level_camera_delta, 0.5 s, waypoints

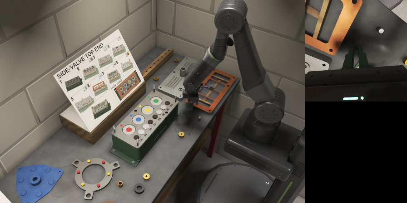R 195 1109 1048, 0 100 0, 3 0 -100, 11. Base. Camera 1149, 0 71 70, 100 0 0

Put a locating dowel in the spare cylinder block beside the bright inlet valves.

R443387427500500500490
